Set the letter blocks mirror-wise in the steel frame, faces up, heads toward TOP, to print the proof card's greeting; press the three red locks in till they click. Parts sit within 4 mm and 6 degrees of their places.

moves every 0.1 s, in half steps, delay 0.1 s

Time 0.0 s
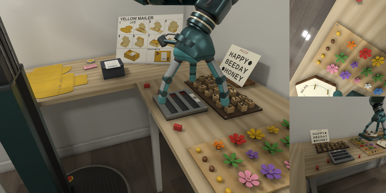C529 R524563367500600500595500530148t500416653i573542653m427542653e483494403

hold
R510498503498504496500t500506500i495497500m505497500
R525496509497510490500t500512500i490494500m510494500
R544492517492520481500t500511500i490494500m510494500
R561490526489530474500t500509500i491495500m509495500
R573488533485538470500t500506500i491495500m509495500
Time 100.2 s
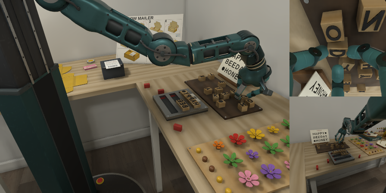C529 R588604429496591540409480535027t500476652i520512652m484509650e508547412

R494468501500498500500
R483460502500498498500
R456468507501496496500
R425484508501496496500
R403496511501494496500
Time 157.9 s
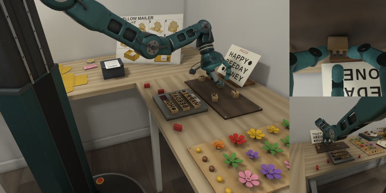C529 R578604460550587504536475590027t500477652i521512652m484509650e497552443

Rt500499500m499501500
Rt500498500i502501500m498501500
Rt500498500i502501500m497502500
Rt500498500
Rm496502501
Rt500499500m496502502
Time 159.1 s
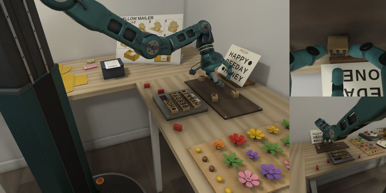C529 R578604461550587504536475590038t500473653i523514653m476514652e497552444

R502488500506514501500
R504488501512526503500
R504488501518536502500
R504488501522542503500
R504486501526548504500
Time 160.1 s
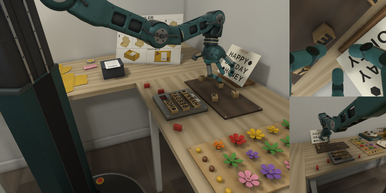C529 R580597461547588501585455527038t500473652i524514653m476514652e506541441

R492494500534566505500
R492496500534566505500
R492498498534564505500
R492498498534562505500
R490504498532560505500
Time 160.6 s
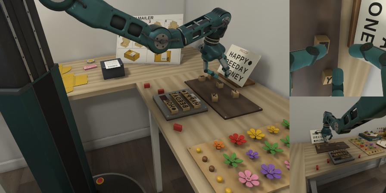C529 R578596462543590501584460464038t500473652i524514653m476514652e505546434

R491506496530558505500
R495508497526552504500
R497508495524546503500
R499508496520540502500
R499506496516532502500
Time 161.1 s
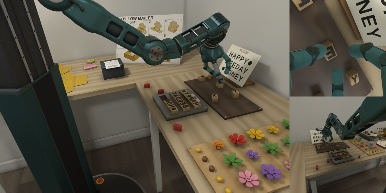C529 R576597461541591503559476423038t500473653i524514653m476514652e501554429

R501502496510520502500
hold
hold
hold
R508512502500500498500
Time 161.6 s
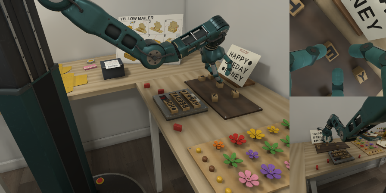C529 R576598460540592503553480417038t500473652i524514653m476514652e500555428

R514524503500502498500
R512526501
R508522500500502500500
R504518499
R502512500t500503500i497498500m502499500
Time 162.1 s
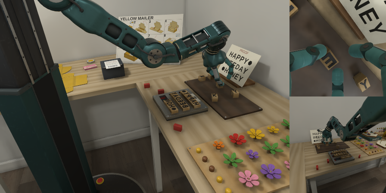C529 R579603461541591503551480416038t500473652i524514653m476514652e501555428

R500506500t500505500i496498500m504498500
hold
R500502500t500503499i495497498m504498499
Rt500504498i495497498m505497498
Rt500505498i494497498m506496498
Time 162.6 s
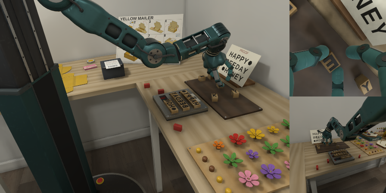C529 R579604461541591503551480416029t500477652i518510651m479512652e501554428

hold
hold
hold
R500490500
R498480500500502500500
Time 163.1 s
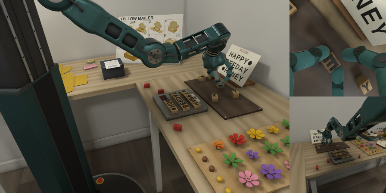C529 R579604461541591503551480416025t500477652i514508650m479512652e501554428

R493466496500512500500
R481460492502524498500
R453468481503536497500
R423484471505542497500
R401496464505548497500t500504499i501501500
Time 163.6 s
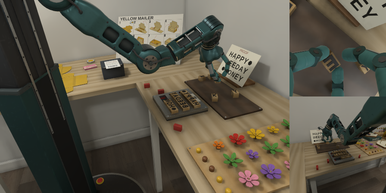C529 R570596457542591495531481407025t500477652i514508650m479512652e492564427

R394500460505554497500m505497498
R393500458505558497500
R393500458505560497500t500503499
R392500460505562497500
R392502460505562497500
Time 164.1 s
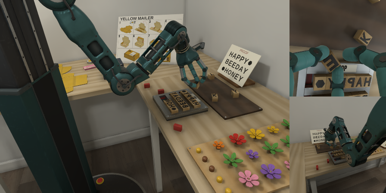C529 R542596446538590479481486403026t500477652i515509650m479512652e466579422

R392500460505560497500
R396500461505556497500
R409500468503552497500
R424504473502548498500
R443506479502542498500
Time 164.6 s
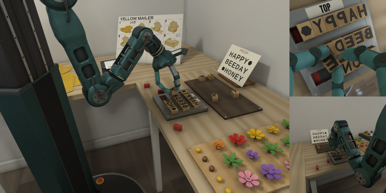C529 R517596436528590467437491423026t500477652i515509650m479512652e445584417

R460508485502532498500
R479506493500518500500
hold
hold
R500500500500500500500
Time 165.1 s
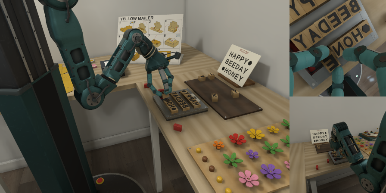C529 R512597434523590464426492433026t500477652i515509650m479512652e442584415

R500500500
R500502500
R502512500
R504524499
R502524498
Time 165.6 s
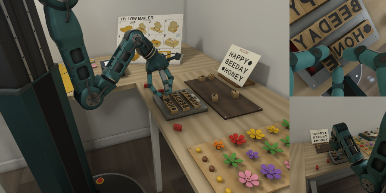C529 R512600434523590464426492433026t500477652i515509650m479512652e441584414

R500518500
R496508499
R496504499
R498504500499500504500
R502506498498500510500
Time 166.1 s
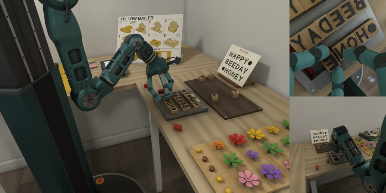C529 R512603434522590463426491433026t500477652i515509650m479512652e439584413

R507508497496500518500
R511510498495500523500t500503499m504498498
R507506497496500518500t500501500m501499500
R503502497t500499500m499500500
R499500496i501501500m499501500
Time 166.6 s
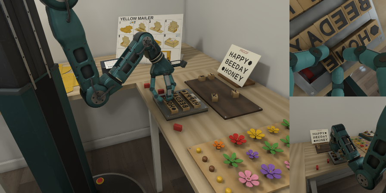C529 R513604434510591461428479433027t500476653i515509650m479512653e446584417

Rt500498500i502501500m498501500
R498500498t500497500i503502500m498501500
Rt500497500i503502500m498501500
Rt500497500
Rt500497500
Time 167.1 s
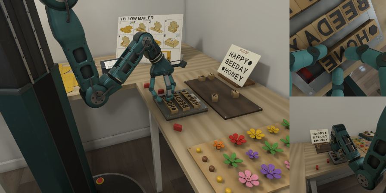C529 R513604433510591461428479433033t500473652i518511650m476514653e446584417

hold
R502494500t500497500
R502488500
R504478499503500503500
R511472494509502506500t500500501i501501500
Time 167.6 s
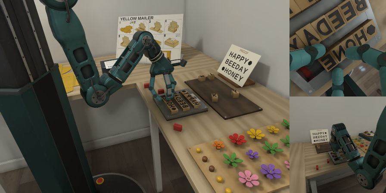C529 R513602433510592462428480433036t500470652i519511650m476514653e447583418

R527476488512502509500t500502500i503502501
R541486482514502509500i504502502
R541496482514500509500i504502502
R532500487513500507500
R516500493
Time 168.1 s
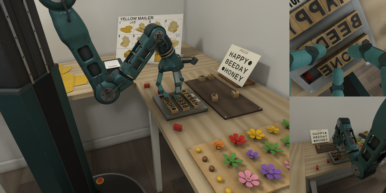C529 R521599430502596473429482432038t500472652i523513652m476514653e458582419

Ri501501500
R498500500500500500500
hold
hold
R500506500
R500512500
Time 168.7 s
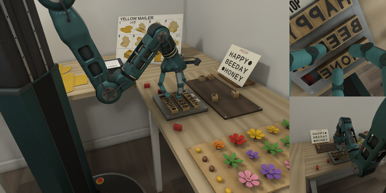C529 R521599429502596474429483432039t500472652i524514652m476514653e458581418

R500514500
R500514500
R500512500
R500510500
Rt500499501
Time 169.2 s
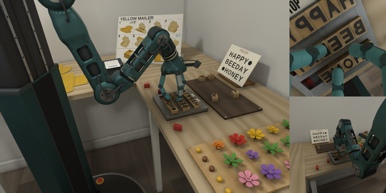C529 R522601430502597474429483431038t500474651i524514652m476514653e457582418

hold
Rt500497502
hold
Rt500496502
Rt500495502
hold
R498504498t500495502
R498496498t500494502
R508486500498490502500
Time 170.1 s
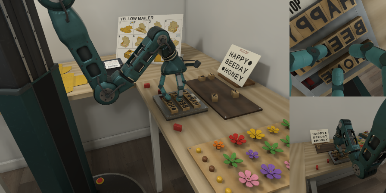C529 R521601430502597474429483431039t500472653i524514652m476514653e457582418

R524480503498478498500
R547482508497468495500t500501500
R567492511497462495500t500503499
R585496515497458495500
R595500515497454493500t500502499
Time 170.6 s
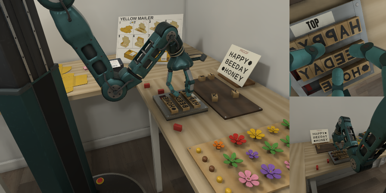C529 R535598432513596474450483415039t500471653i524514652m476514653e467579419

R599500516497450493500
R599500516497448493500
R599498518498446491500
R597500517500446492500
R597500517500448492500
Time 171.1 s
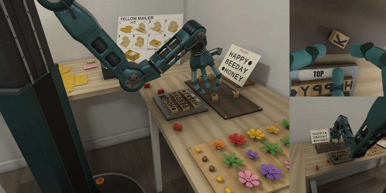C529 R561598436529594481492483402039t500472652i524514652m476514653e484570420

R593500514497450493500
R583500514497454493500
R567500511499460494500
R551500509499466494500
R536498506499472494500
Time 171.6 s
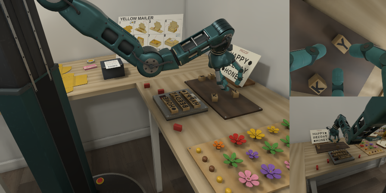C529 R581598440539592493529480406039t500472652i524514652m476514653e500557420

R520498504499482496500
hold
hold
hold
R511506488500492502500
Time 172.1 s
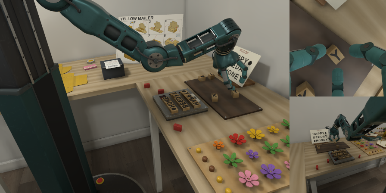C529 R583598441541591495536479409039t500472652i524514652m476514653e502555420

R519510478500486502500
R519514480500488500500
R510516492
R504518499
R504518501500500500500
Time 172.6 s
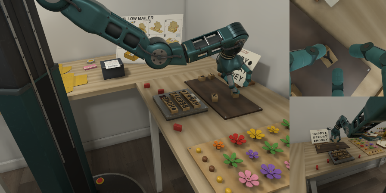C529 R587601437541591498542479412039t500472652i524514652m476514653e505551418

R504516501
R502512498t500503500i498499500m503499500
R500508498t500505500i496498500m504498500
Rt500505500
R500500500t500503499i497498499m504498499
